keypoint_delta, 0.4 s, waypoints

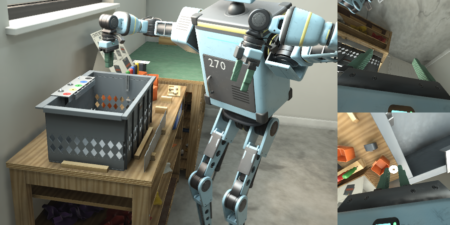R -274 433 1762, 0 100 1, -39 1 -92, 23. L 251 320 1148, -20 98 -2, 9 0 -100, 110. Base. Camera 703, 2 36 93, 100 -5 0

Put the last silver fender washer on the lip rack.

R417486377498500487502499510 L500500500500501500500501500 B500500500
